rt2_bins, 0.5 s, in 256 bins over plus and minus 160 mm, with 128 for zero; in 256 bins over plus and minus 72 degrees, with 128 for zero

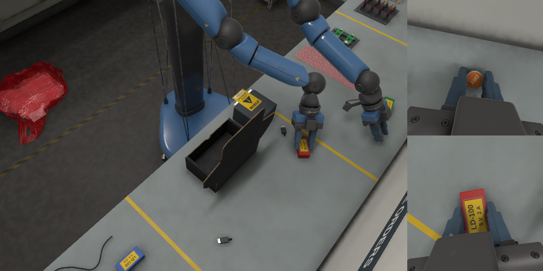R 631 43 826, 44 -29 -85, -55 -83 0, 36. L 747 308 827, 59 16 -79, 26 -97 0, 27. Base. Camera 924 -559 1774, -46 29 -84, 53 85 0

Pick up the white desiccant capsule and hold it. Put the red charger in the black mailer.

0 127 129 140 128 128 128 172 127 128 142 128 128 128 199 128 128 128
